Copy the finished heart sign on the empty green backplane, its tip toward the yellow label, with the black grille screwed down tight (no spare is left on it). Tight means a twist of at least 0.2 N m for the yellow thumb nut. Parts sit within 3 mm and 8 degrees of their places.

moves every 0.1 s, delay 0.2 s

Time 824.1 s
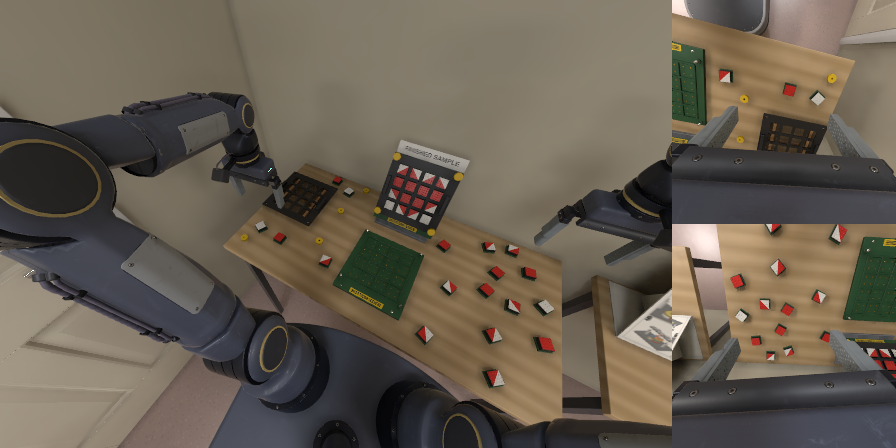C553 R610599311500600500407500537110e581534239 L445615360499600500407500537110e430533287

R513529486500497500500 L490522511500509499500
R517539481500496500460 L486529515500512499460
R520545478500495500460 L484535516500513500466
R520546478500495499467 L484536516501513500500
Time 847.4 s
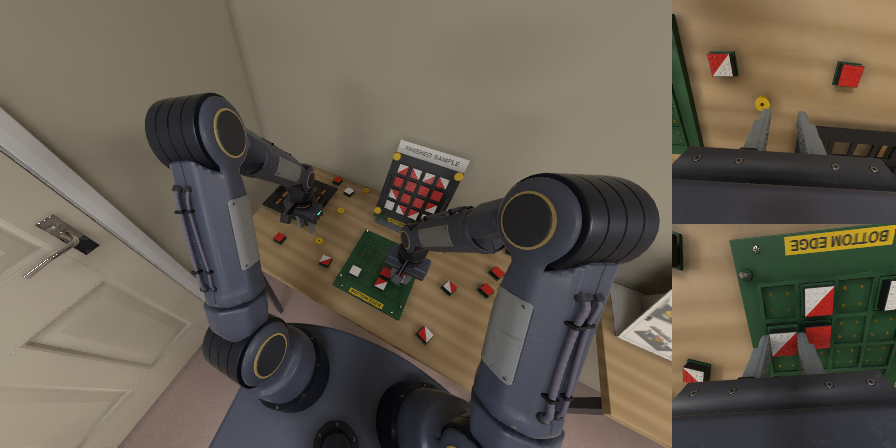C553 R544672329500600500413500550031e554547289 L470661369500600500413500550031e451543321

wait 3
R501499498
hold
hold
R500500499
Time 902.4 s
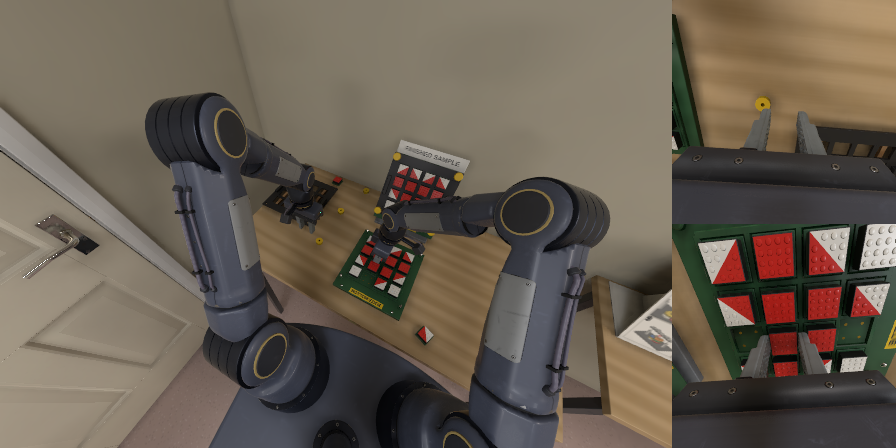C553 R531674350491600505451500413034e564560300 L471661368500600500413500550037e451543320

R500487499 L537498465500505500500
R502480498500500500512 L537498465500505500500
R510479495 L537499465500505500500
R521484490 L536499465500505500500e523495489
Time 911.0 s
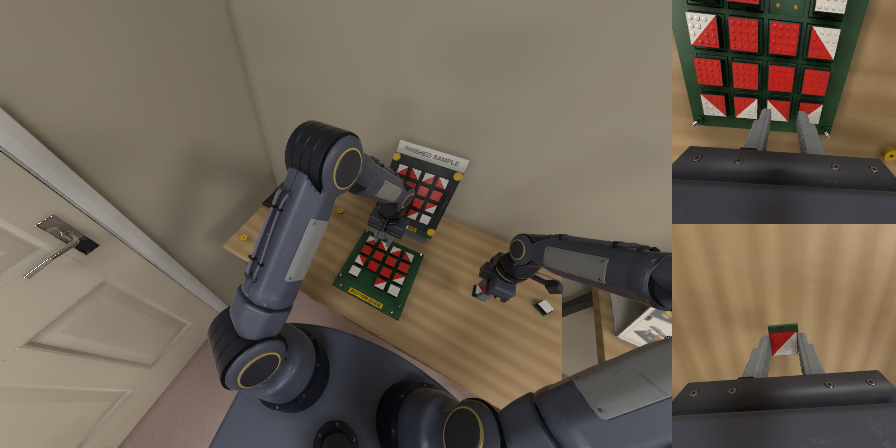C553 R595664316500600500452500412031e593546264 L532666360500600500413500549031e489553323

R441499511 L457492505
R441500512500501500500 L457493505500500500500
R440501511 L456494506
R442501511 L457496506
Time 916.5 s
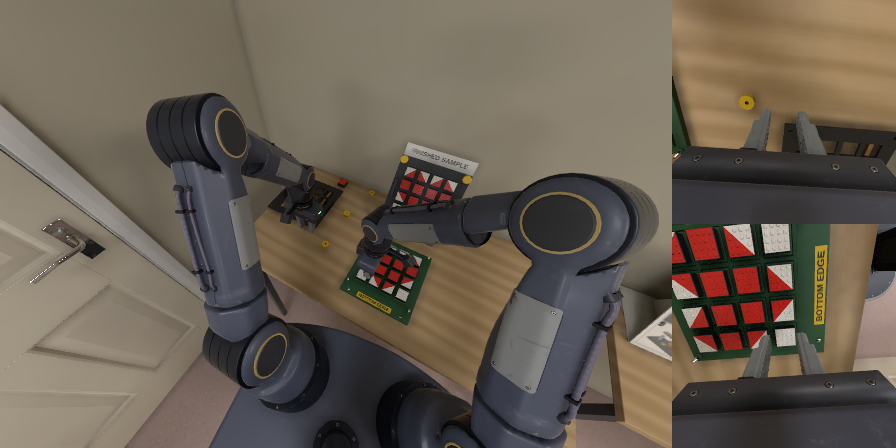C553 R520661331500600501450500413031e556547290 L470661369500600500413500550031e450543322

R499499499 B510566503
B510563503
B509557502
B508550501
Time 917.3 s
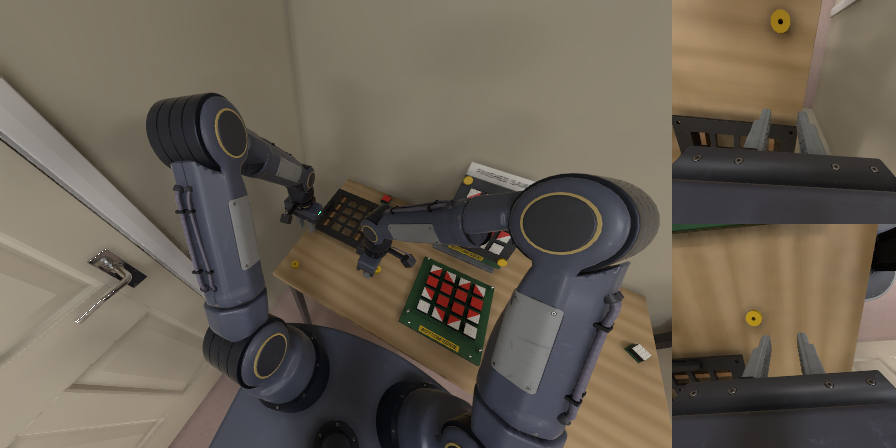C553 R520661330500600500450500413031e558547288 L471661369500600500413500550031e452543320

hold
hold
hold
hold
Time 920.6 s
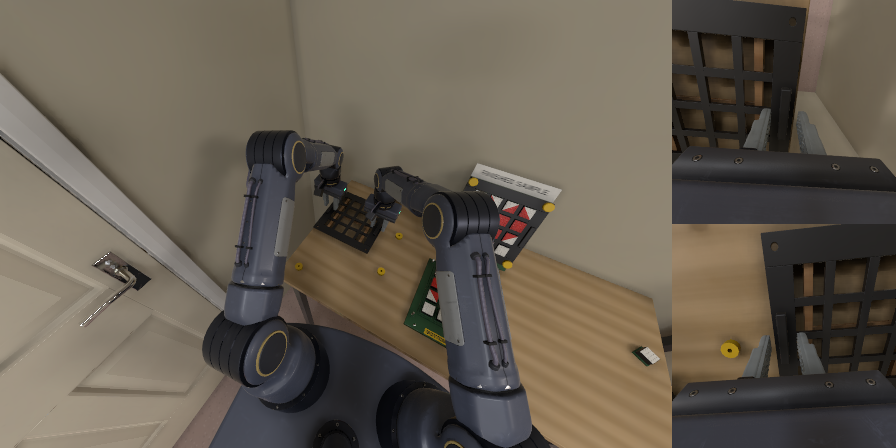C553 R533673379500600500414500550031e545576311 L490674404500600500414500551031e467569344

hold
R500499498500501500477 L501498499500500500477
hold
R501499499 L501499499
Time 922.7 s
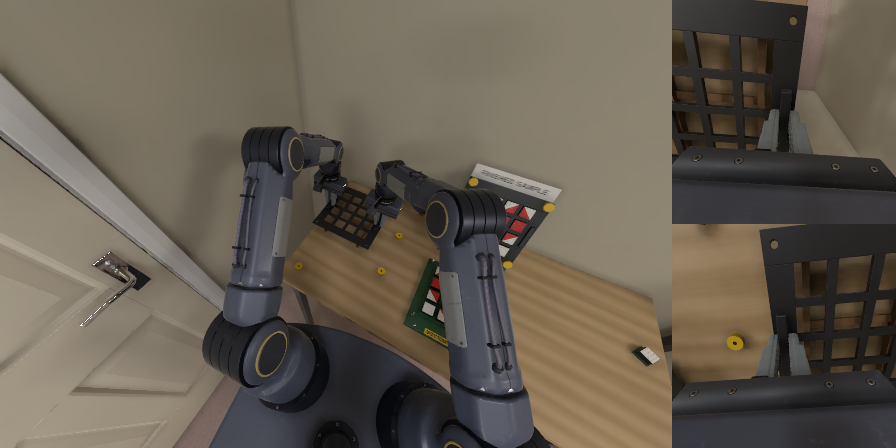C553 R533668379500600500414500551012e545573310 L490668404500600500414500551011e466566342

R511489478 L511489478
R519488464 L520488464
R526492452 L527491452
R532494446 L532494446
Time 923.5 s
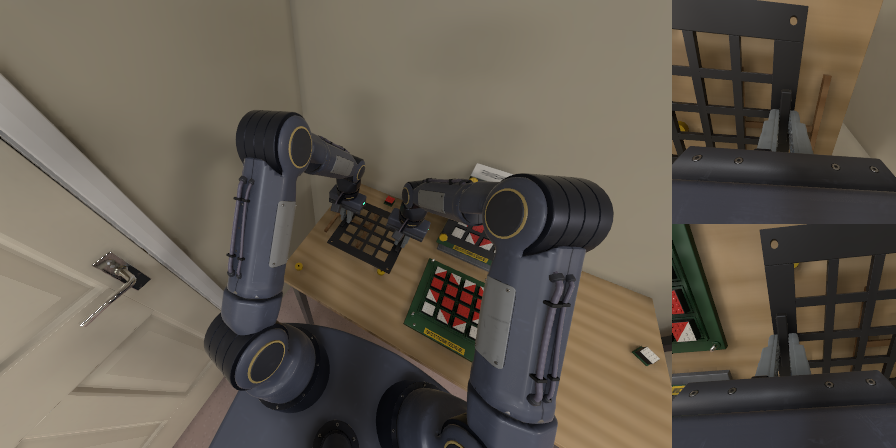C553 R549663353500600501414499550012e555553296 L505663378500600501414499551011e472553331

R541499450 L540498450
R542500452 L542499452
R544501453 L545500453
R547502454 L547501454
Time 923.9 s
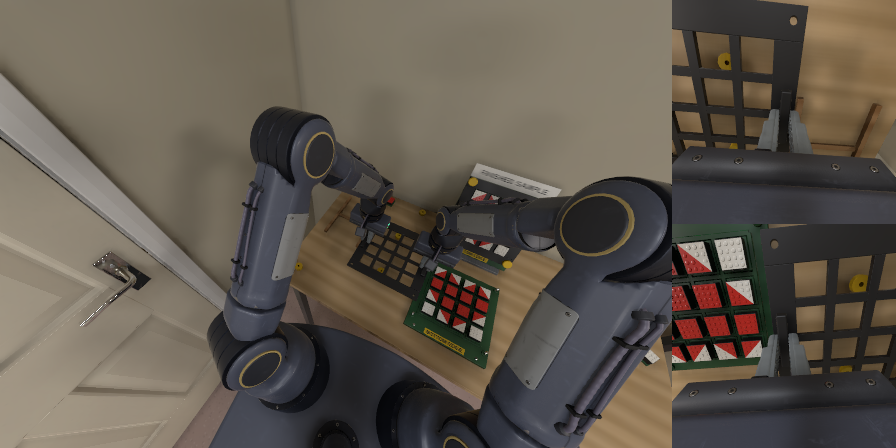C553 R565663332500600501414499551012e565544283 L522663357499600501414499551011e480548321

R548502457 L548501457
R550503459 L550502459
R550504461 L550503461
R547504466 L547504466500500499500
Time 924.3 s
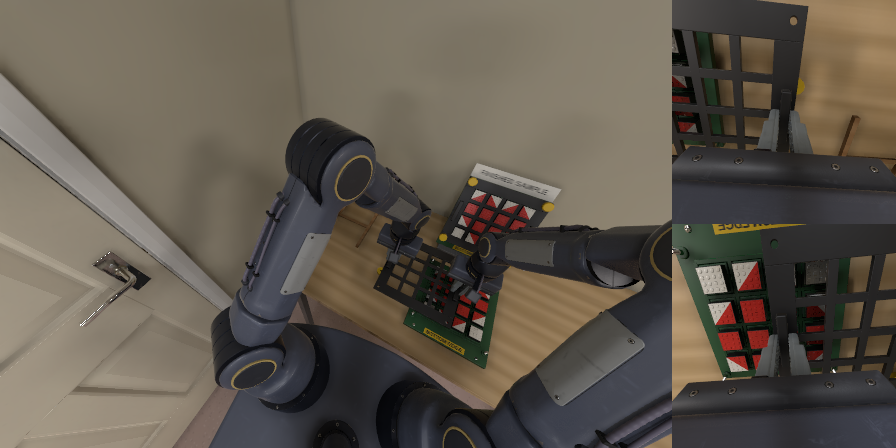C553 R584664314500600501414499551012e576540271 L541664339499600501414499551011e493548313

R541504472 L541503472
R530504480 L530504480
R518505488 L519504488
R507506496 L507505496
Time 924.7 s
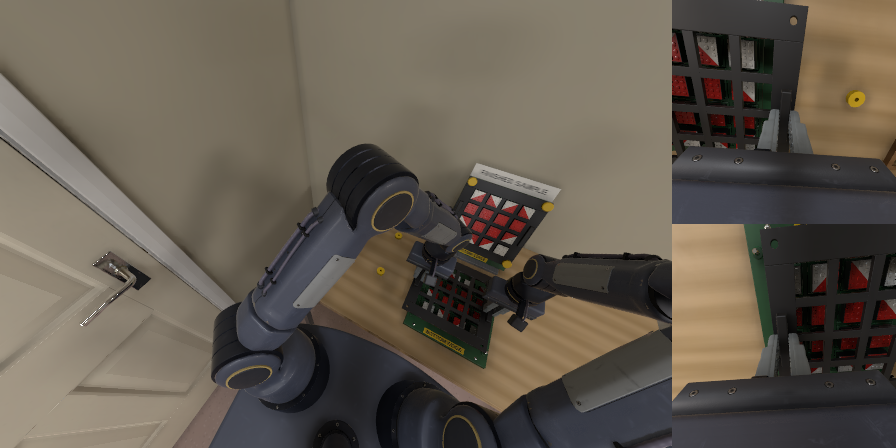C553 R602666301500600501414500550012e585540263 L559666327499600501414499551011e505552306

R502507499 L502506498
L500503500500500499500
hold
hold
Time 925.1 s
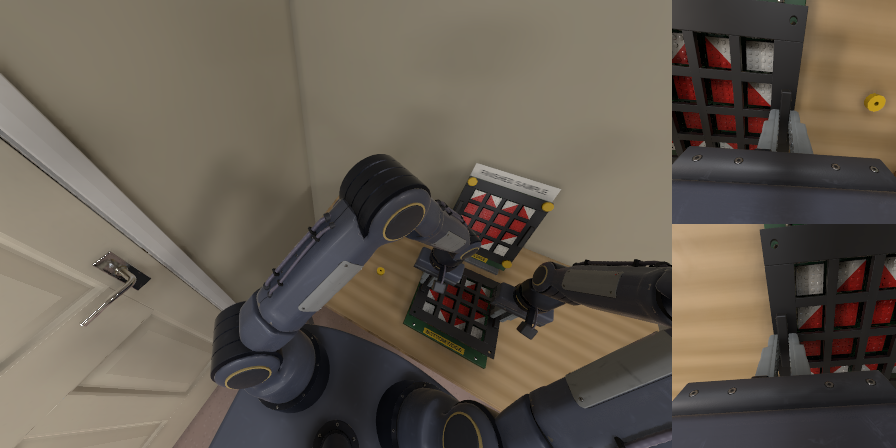C553 R606668300500600501414500550012e588542263 L562668325499600500414499551011e509555305

L499499499
hold
R498501500 L498500500
R498503500 L498501500
R498504500 L499503500
R499505500 L499504500
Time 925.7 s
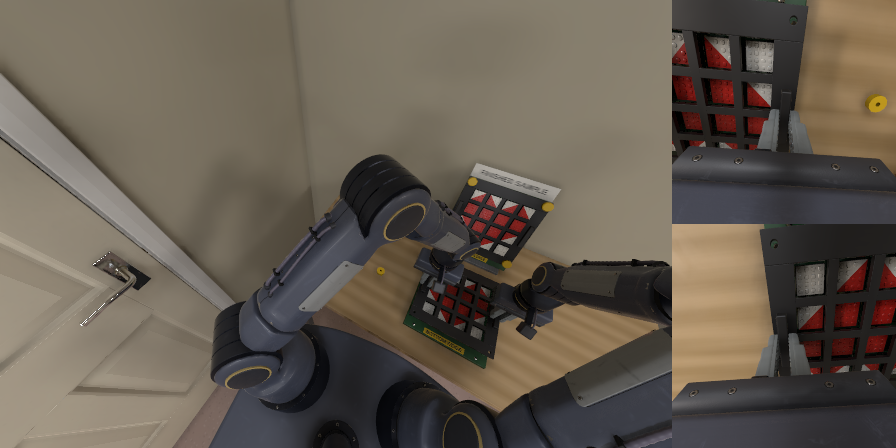C553 R606669300500600501414500551012e588542263 L562669325499600500414499551011e510556305

R498505500 L499504500
R499505500 L499505499
R498507499499500501500 L499506499
R498509499 L499508499
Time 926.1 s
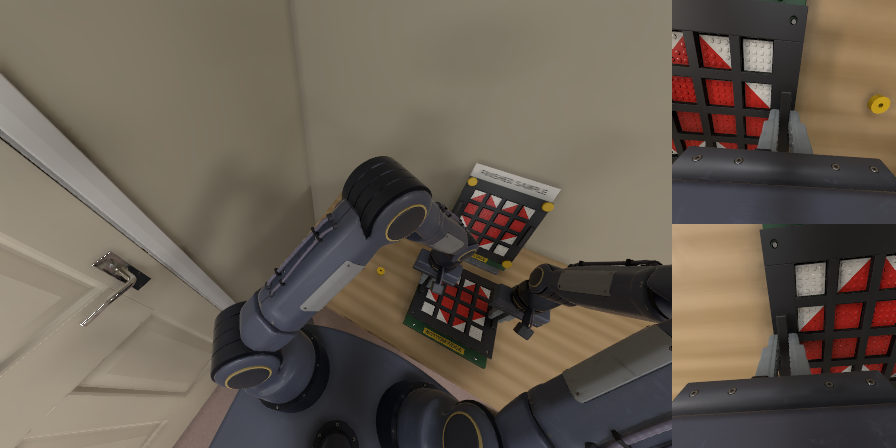C553 R606670300500600501414500551012e589543265 L562670325500600501414499551011e510557305

R498511499499500501515 L499510500499500500515
R499507500499500500503 L499506500499500500503
hold
hold
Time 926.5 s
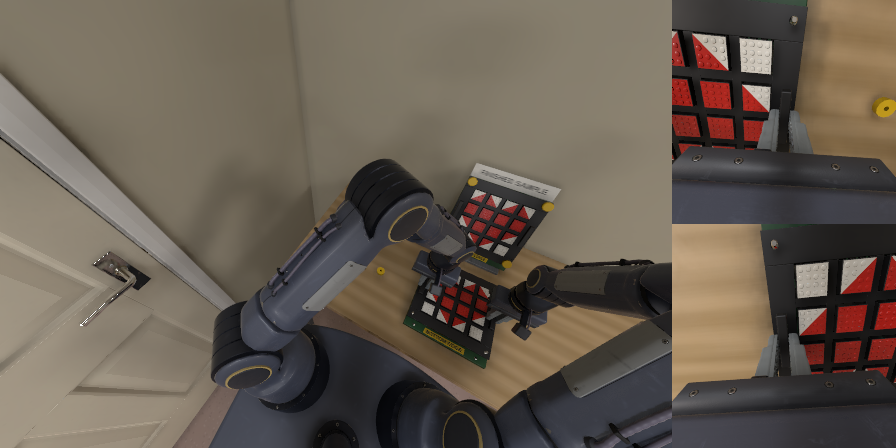C553 R606673300499600500414499551012e590545267 L562673325499600500414499551012e511558306

hold
hold
hold
hold
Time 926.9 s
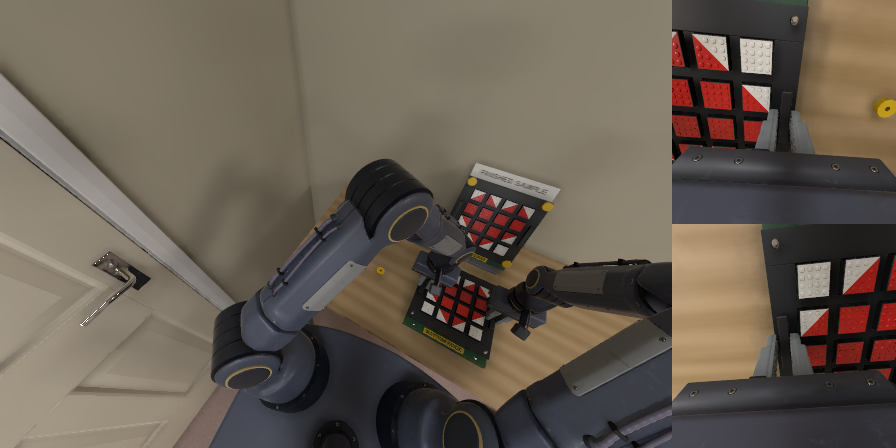C553 R606674300500600500414500551015e590545268 L562673325500600500414499551014e511558306

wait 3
R498499500 L497500500
R497498500
L497499500
hold
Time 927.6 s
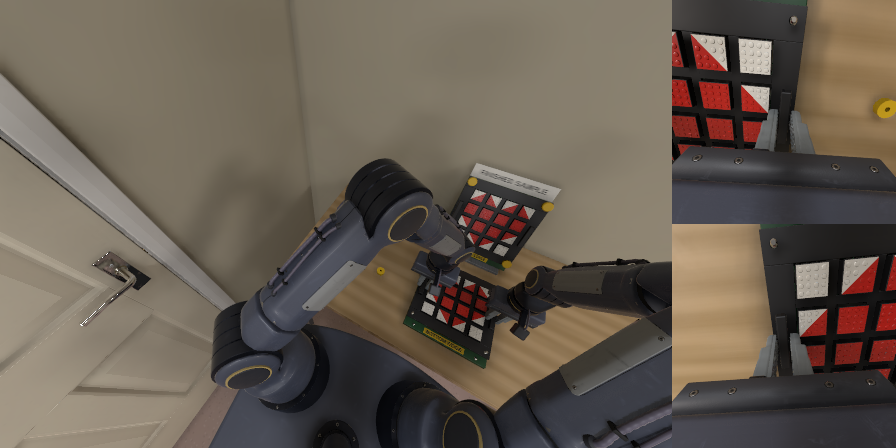C553 R605674300500600500414500551015e590545268 L562674325500600500414500551015e511558306

hold
hold
R498490499 L498490500
R497481501500500500527 L497481500500500500527
R492479508500498500500 L487478501
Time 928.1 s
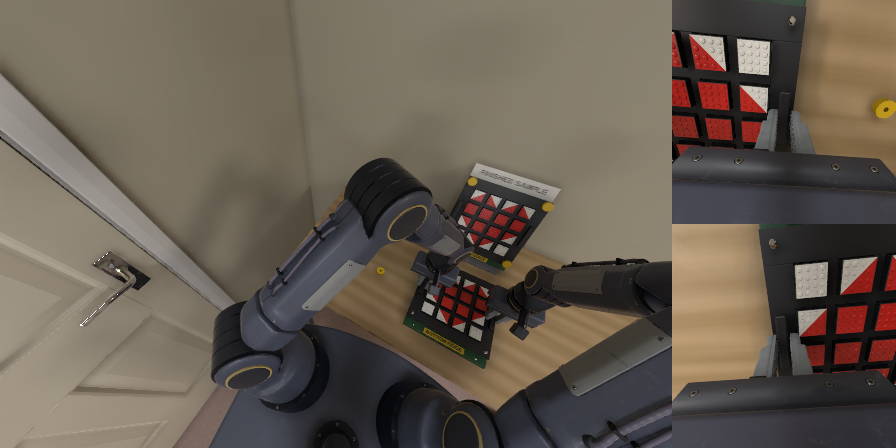C553 R605674300500600500414500551015e589545268 L562674325500600500414500551015e511558306

R485484518500495500500 L473484504
R476488532500490500500 L449490509
R466490542500487500500 L424493514
R462493546500486499500 L412495515
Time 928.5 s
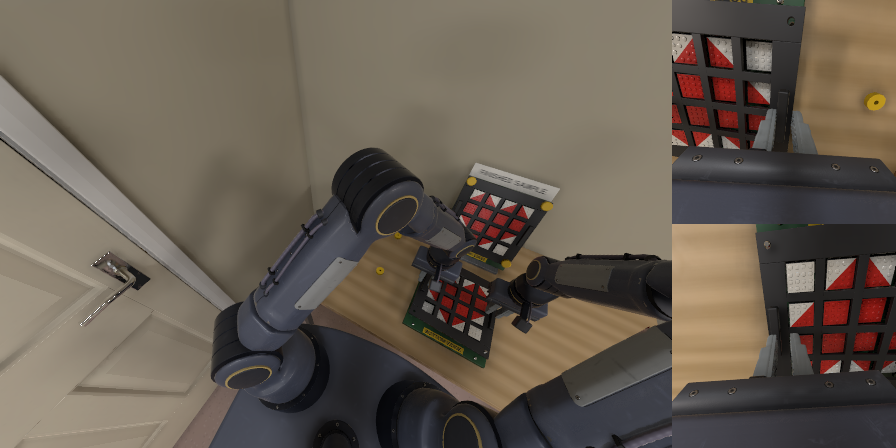C553 R602667303499600500412500548015e585542265 L561666325504600500414503551019e505553306

R508501486500504500500 L537497492500501494508 B500500499
hold
R524504472501508501500 L550502483501501499500
hold
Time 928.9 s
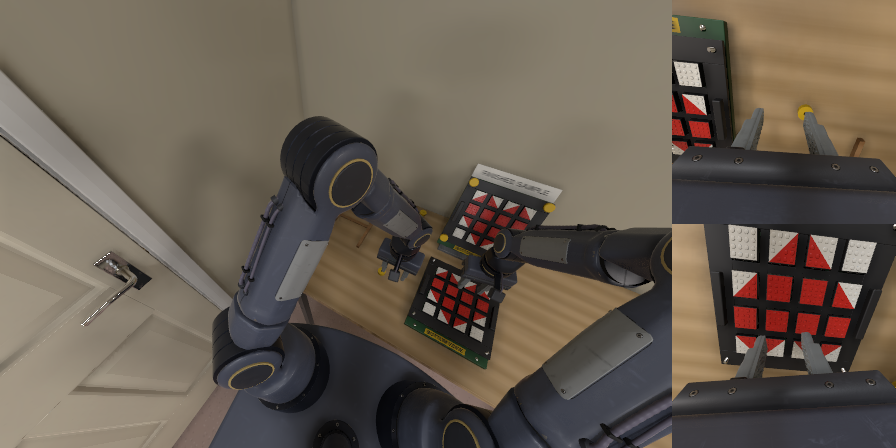C553 R596664314501600499407501537042e586543269 L547664328506600500414505550050e499547307

L495499501
R496499502500499500500 L493499501500500501492
R493498509500496499500 L485498502501500503500
R485496520500493499500 L470497505502500504500
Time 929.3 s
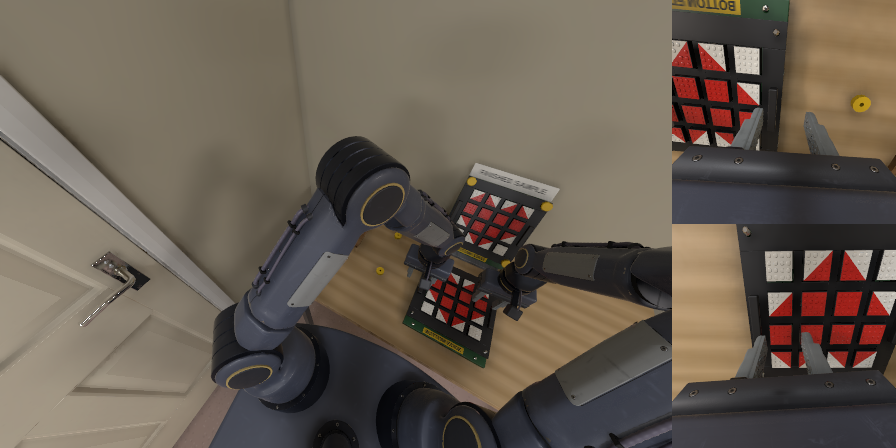C553 R599665308500600500410500544042e585542267 L557665326506600501414505551050e502550306

R475494532500490499500 L452496508
R469495539500488500500 L441495510
R466496542500487500500 L436496511
R467497542500487500500 L438497511499500501500
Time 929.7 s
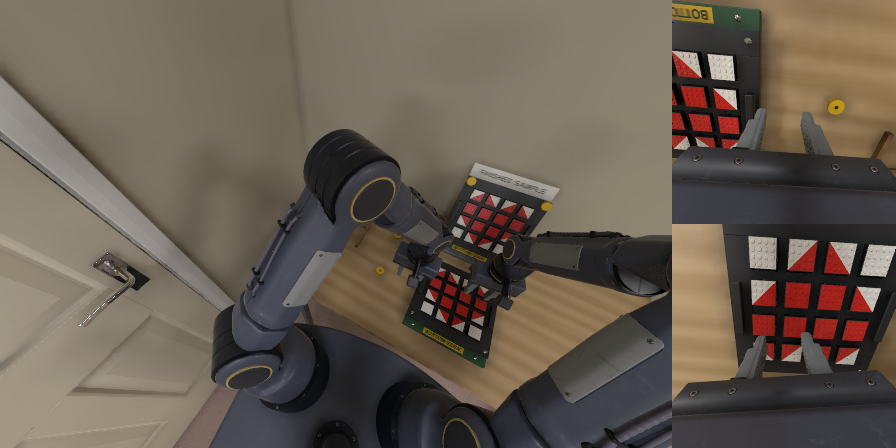C553 R593664316500600500406501535042e582543271 L545664328502600502414501551042e497546306

R467497543500487500500 L437498511
R467498543500487500500 L436499511
R468499541501487500500 L438500510
R468501541501487500500 L438501510500499501500
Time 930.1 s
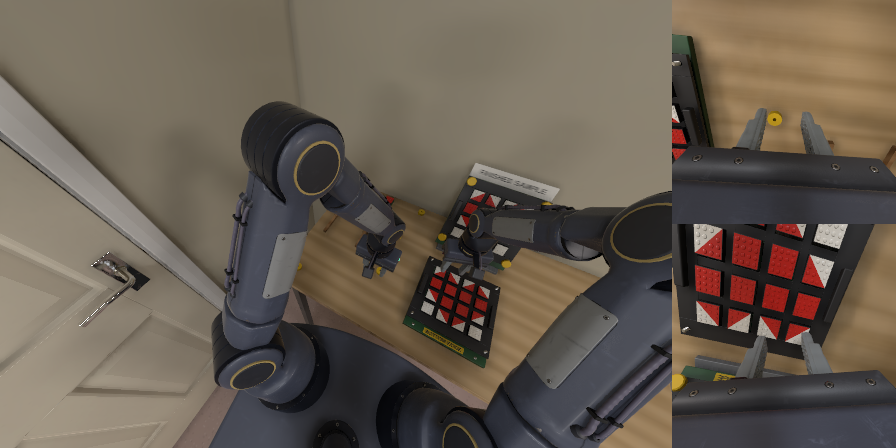C553 R580663334501600499401501517042e577547281 L520663332502600501414501551042e480540309

R468502542501487500500 L437502511499499501500
R467503542500487500500 L437503511
R468504542500487500500 L438504511
R469505541500487500500 L440505509500500501500
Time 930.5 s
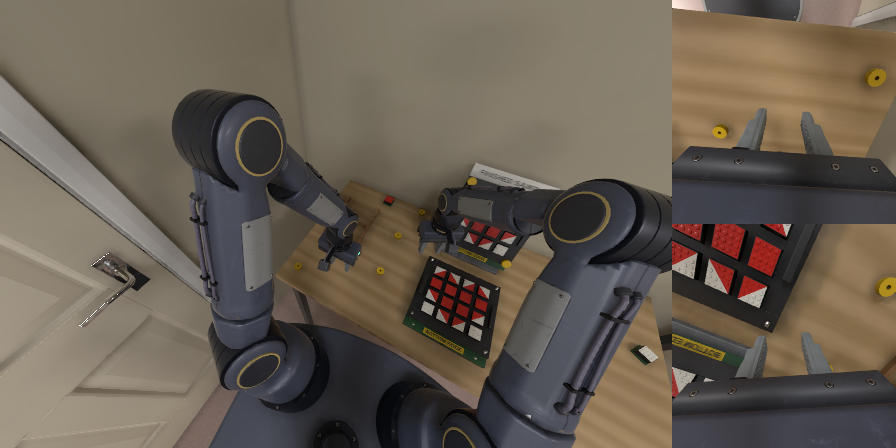C553 R567664351501600500400501499042e571553292 L494663337502600501414501551042e464537310

R473504535501489500500 L447505509
R478508528501491500500 L457509507
R485516519501494500500 L470517504500500501500
R493519510501497500500 L485518502
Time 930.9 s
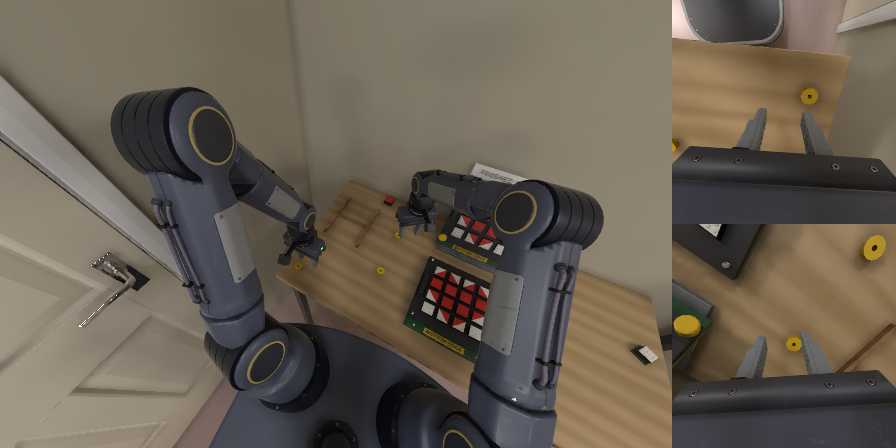C553 R555666368501600499402501481042e565564303 L471666341501600500414501551042e450537311

R498512504 L495511501
hold
L500499498
hold
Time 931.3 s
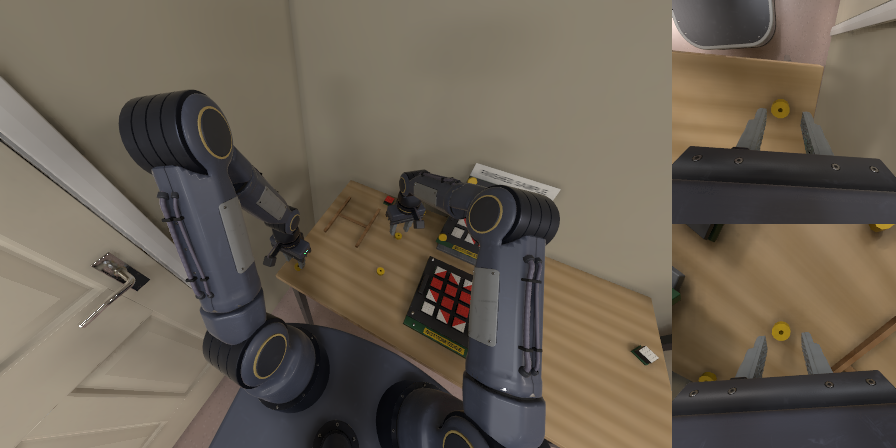C553 R550672373501600500403501475042e562571308 L462672342501600500414501551042e448540316

hold
hold
R501499498 L502499499
hold
hold
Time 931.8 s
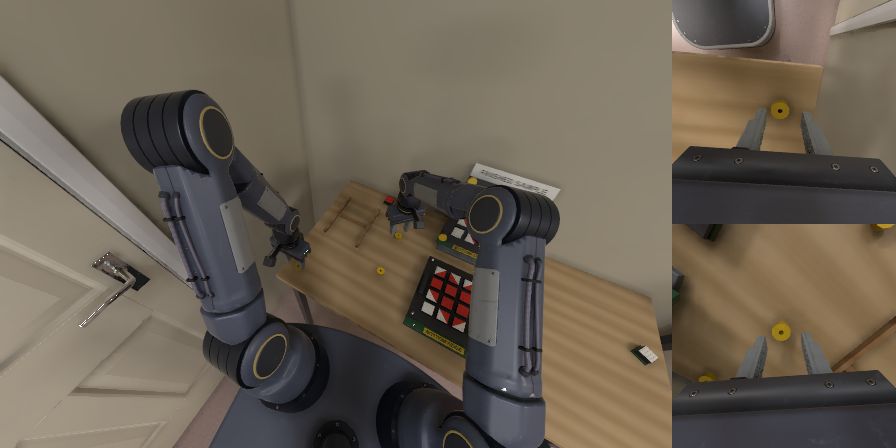C553 R551672374501600500403501475042e562571308 L462672343501600500414501551042e448540316

R501499499
hold
R501500499
R501507499500499501500 L502506498
R502515498 L503515498
R502517498 L503517498
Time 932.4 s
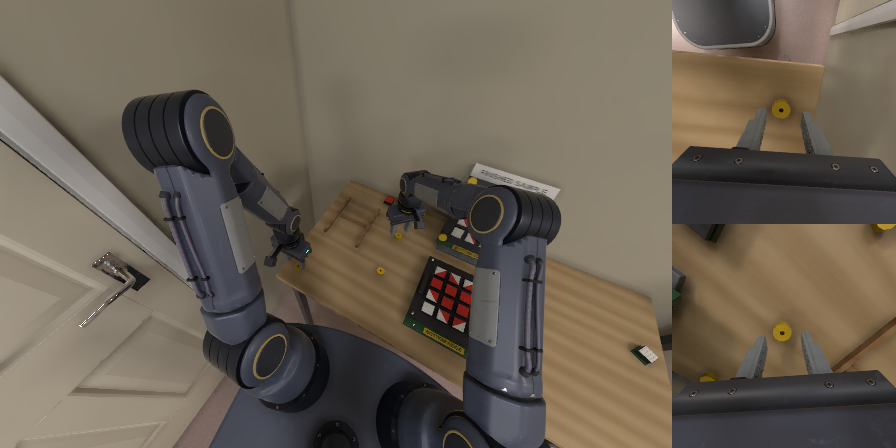C553 R551672373501600500403501475042e562571308 L462672343501600500414501551042e449540316

R501513499500500500473 L501512499500500501473
R501505499 L500505499
R501501499
hold
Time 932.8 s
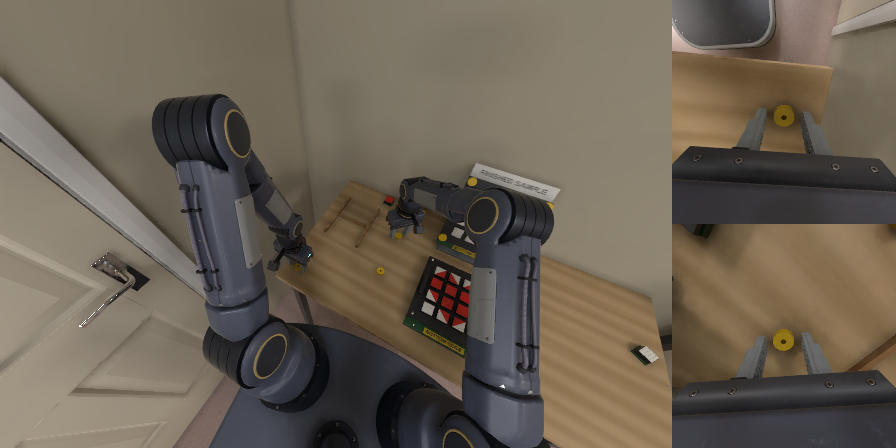C553 R551678373500600500403500474042e563574310 L463678342500600500414500551042e453544322

hold
hold
R500498499
R502488497500498500500 L503489497500498500500
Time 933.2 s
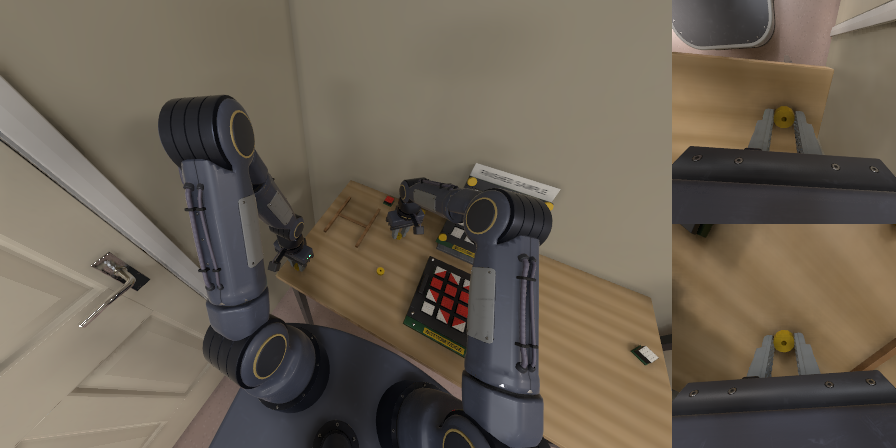C553 R552678373500600500403500474024e563574310 L463678342500600500414500551024e453544323

R506475494500495500500 L508475495500495500500
R515466487500487500500 L520466490500488500500
R526465478499478500500 L534466483500480500500
R537475471499469500500 L548475478500472500500
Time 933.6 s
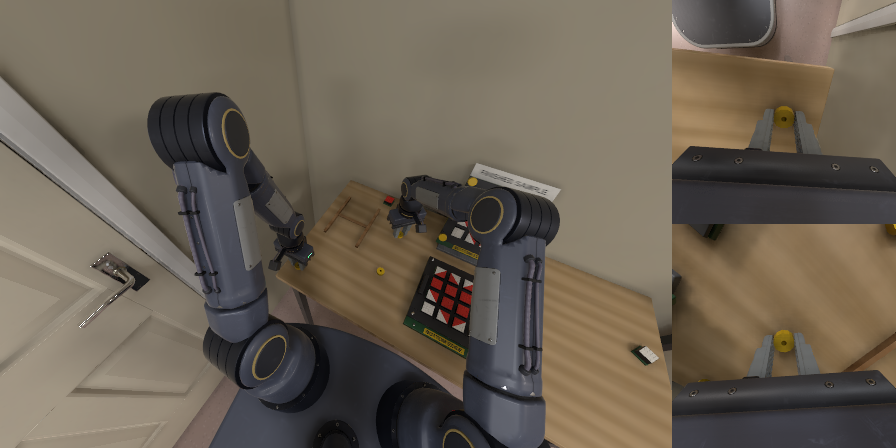C553 R553674372500600500404500471024e564571308 L465674341500600500412500548024e452541318

R544486466500463501500 L557485474500466500500
R547494463500460501500 L560494472500463500500
R548496462500459500500 L562496471500462500500
R546497462499459500500 L561498471500463499500
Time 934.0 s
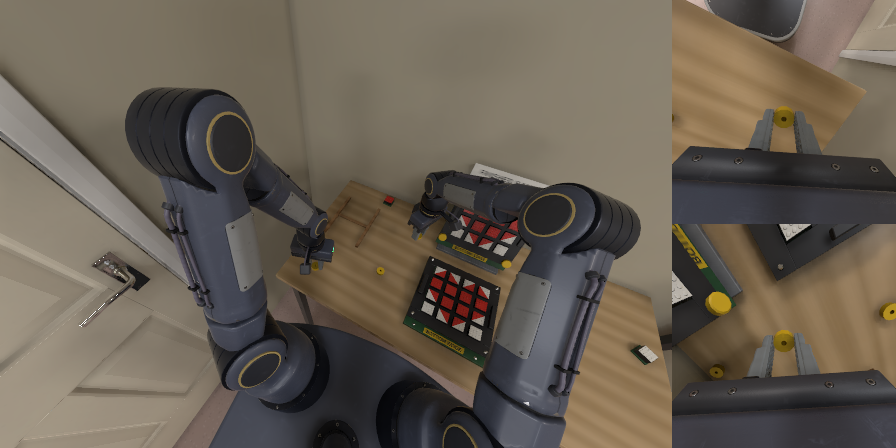C553 R566663362500600500423500436024e576561298 L482663334500600500401500513024e461535306

R546498462499459500500 L561499472500463499500
R546500462500458500500 L562500472499463499500
R545501463500459500500 L561501472499463499500
R546502463500459500500 L561503471500462499500
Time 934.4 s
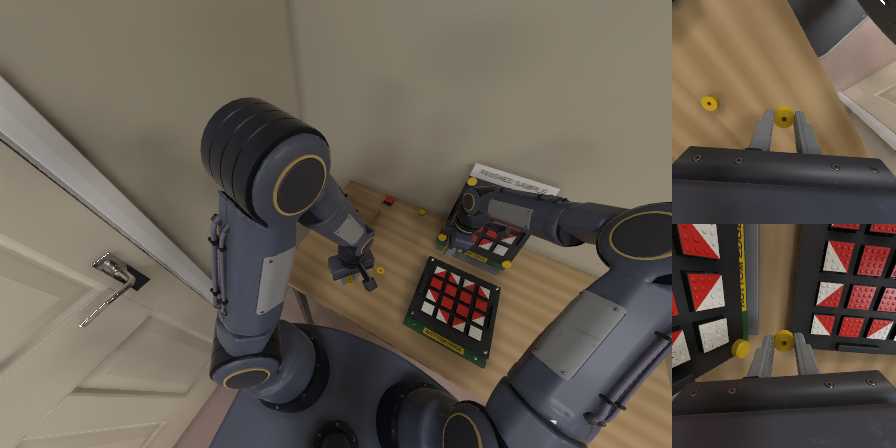C553 R586662347500600500472500404024e591557284 L507662322499600500408500460024e482535295

R547503463500459500500 L561504471500462499500
R542504466500462500500 L556504474500466499500
R537505469500465499500 L551505477500469499500
R527505477500474499500 L537506484500477499500
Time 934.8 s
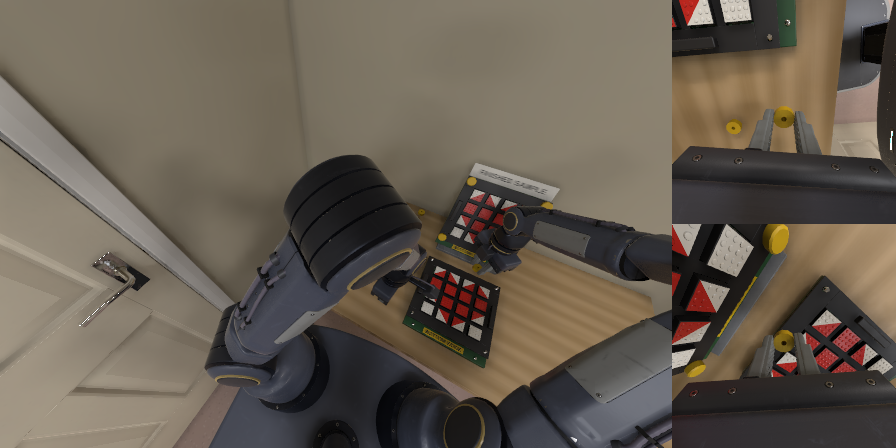C553 R604663332499600500529500404024e603556270 L532663311499600500441500419024e499540281

R517505485500483500500 L523506489500485499500
R507507494500492500500 L510508495499493499500
R501509498 L503510498
R499507499 L499507500500499500500
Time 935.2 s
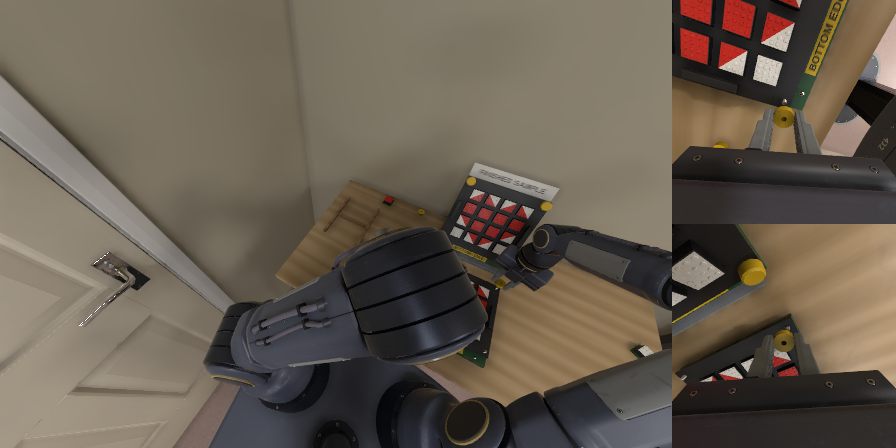C553 R617666322500600500563500422024e608558262 L548666304500600500472500404024e510547271

L499502500
hold
R499499500
L498500500
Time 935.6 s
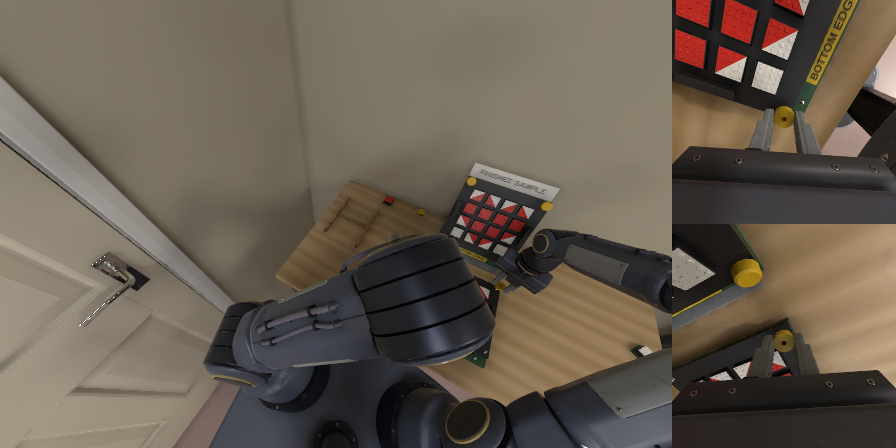C553 R617669321500600500565500424024e609559262 L549669304500600500474500403024e512549271

hold
R498499500
R497499500
hold
